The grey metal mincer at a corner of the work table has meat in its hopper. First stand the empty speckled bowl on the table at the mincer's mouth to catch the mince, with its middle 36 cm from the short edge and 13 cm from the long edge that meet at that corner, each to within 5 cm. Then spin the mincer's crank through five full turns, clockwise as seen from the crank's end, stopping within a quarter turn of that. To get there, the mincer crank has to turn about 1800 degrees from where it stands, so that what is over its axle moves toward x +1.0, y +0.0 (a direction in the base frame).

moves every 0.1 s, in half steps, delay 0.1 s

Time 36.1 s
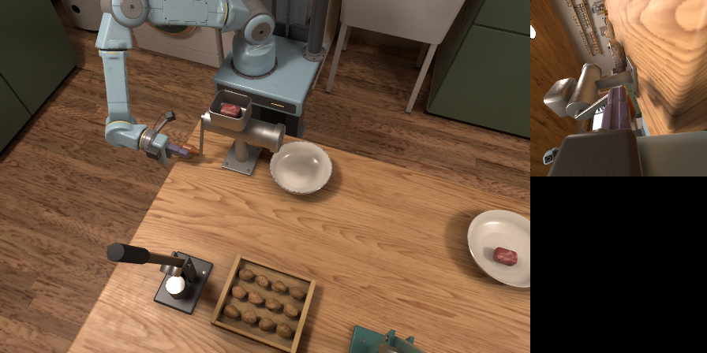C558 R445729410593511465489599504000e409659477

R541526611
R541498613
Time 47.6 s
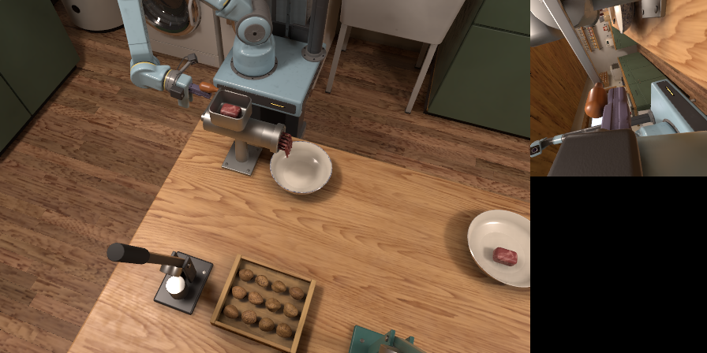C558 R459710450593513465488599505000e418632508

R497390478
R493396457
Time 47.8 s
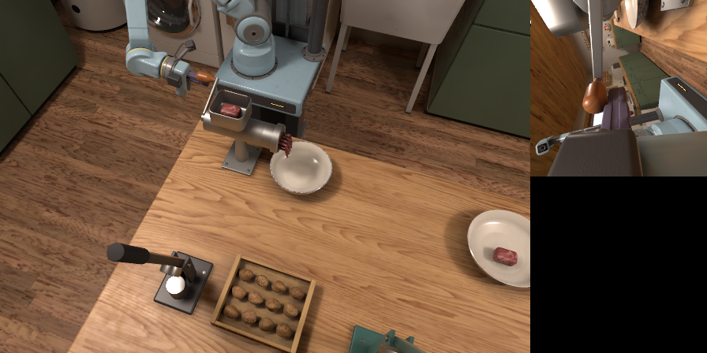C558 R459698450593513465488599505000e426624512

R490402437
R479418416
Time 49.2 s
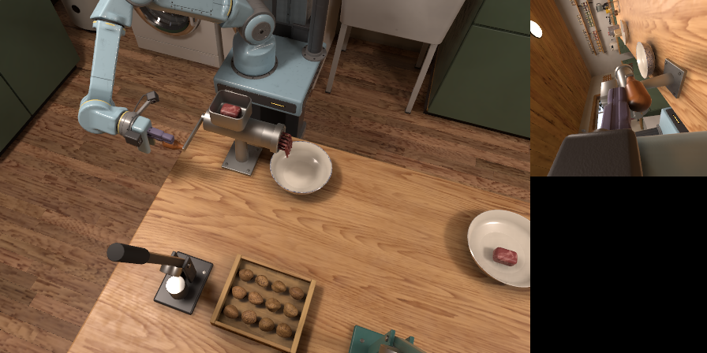C558 R440700397593511466489599504000e415649478

R510614529
R517608547
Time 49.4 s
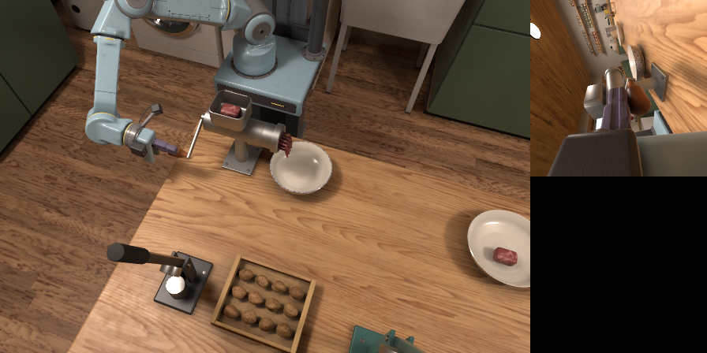C558 R441711398593511466490599504000e411655477

R524596566
R533572584
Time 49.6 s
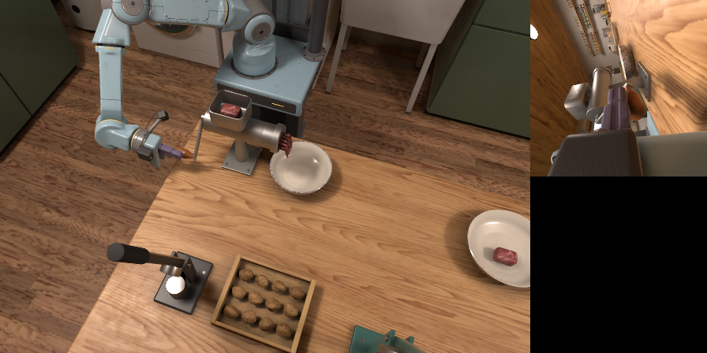C558 R442722403593512465489599504000e408660477

R536554595
R534534588
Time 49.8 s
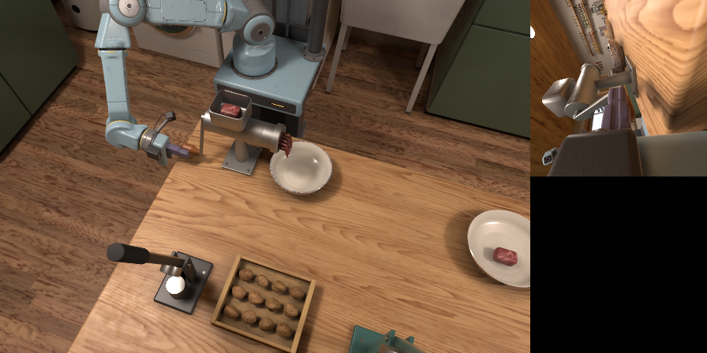C558 R445729410593512465489599504000e406661481

R527518574
R517508545
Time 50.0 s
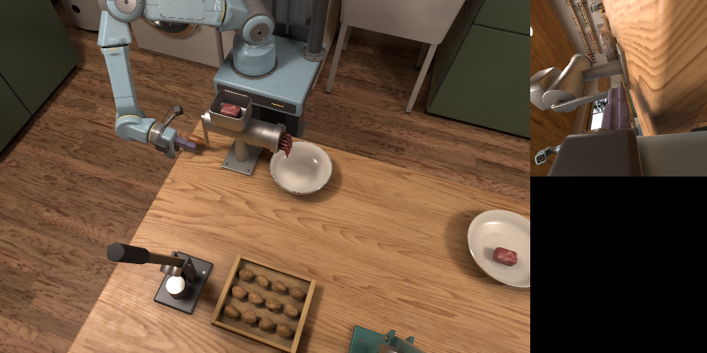C558 R449733421593512465489599504000e403660487

R505502516
hold
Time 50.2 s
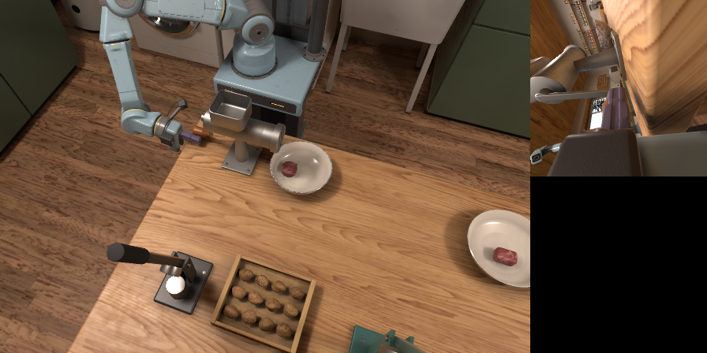C558 R451734425593512465489599504000e403660488

hold
R474496504
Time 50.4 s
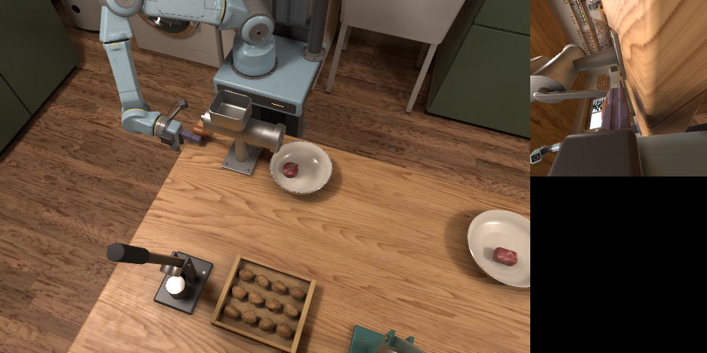C558 R451734425593512466489599504000e403660488

R443486508
R421468513
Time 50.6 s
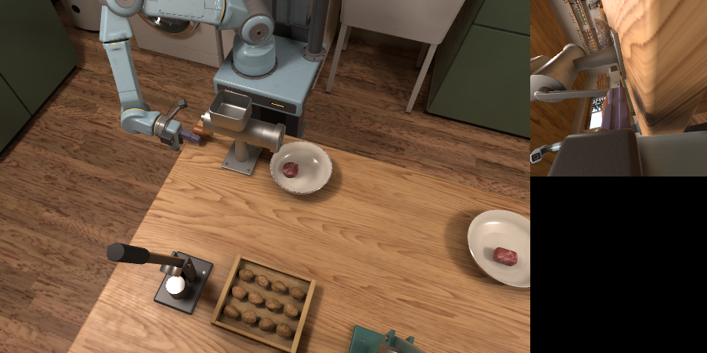C558 R449734425593512466489599504000e403660489

R415450516500500500540
R418434523500500500540
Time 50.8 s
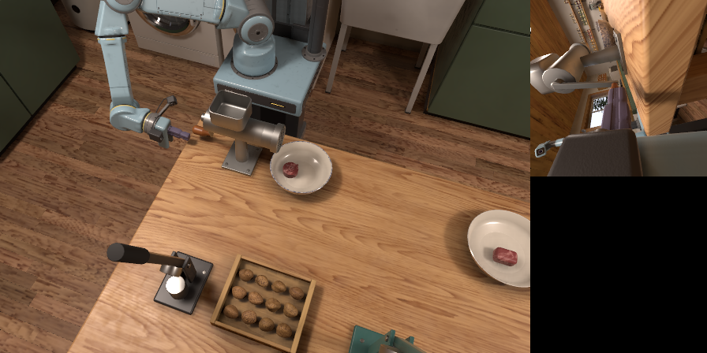C558 R440730427593512466489599504000e402659492

R428424523500500500540
R443430520500500500540
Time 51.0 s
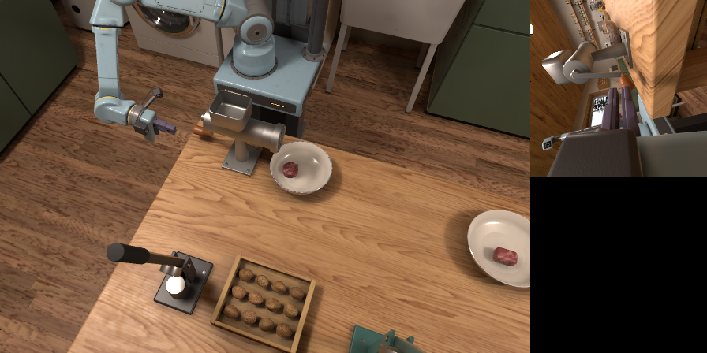C558 R431724429593513466488599505010e402656497

R459448515500500500540
R475470508500500498535
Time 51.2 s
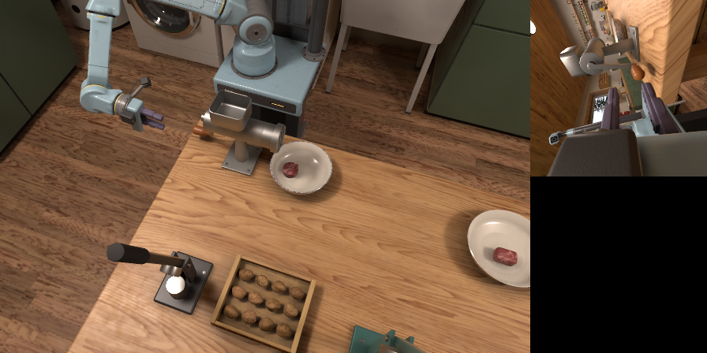C558 R423714432593513465488599505045e404651502

hold
hold
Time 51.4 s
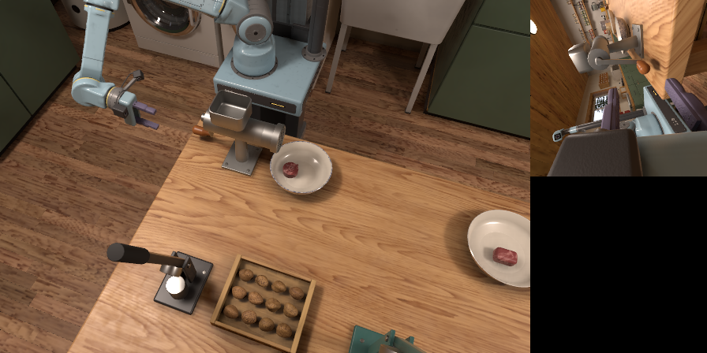C558 R421712433593513465488599505066e404651503

R502500500
hold
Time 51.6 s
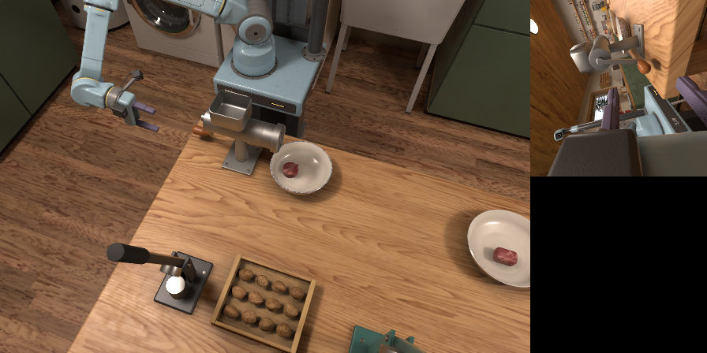C558 R421712433593512466489599505072e404651503

hold
hold
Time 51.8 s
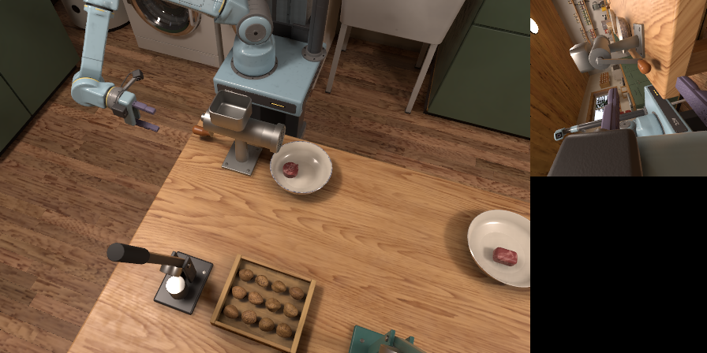C558 R421712433593512465489599505072e404651503

hold
hold
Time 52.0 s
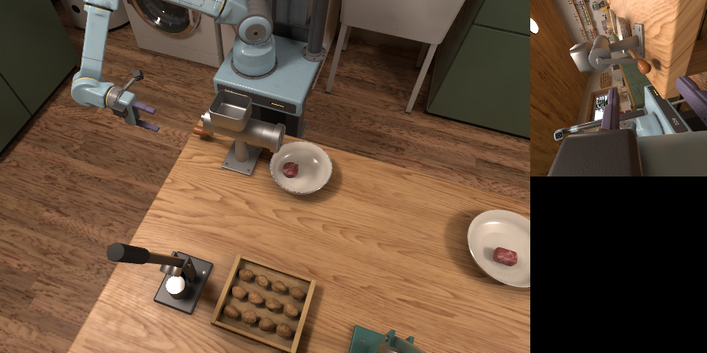C558 R421712433593512465489599505072e404651503

hold
hold
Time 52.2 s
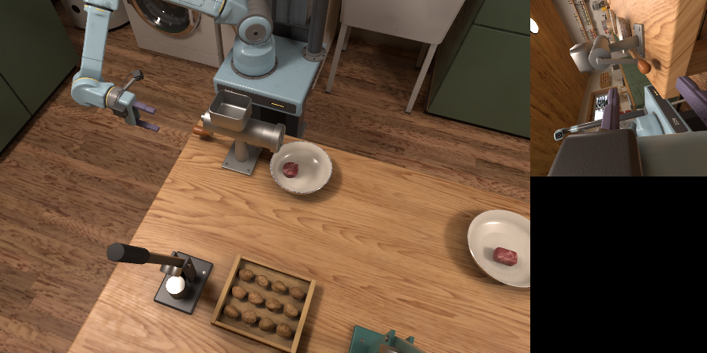C558 R421712433593512466489599505072e404651503

hold
hold
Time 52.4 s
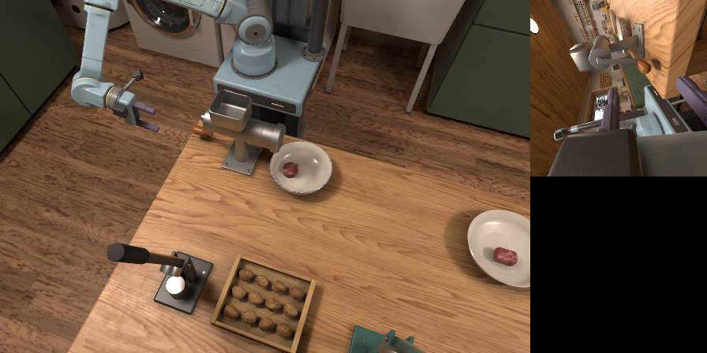C558 R421712433593512466489599505072e404651503

done
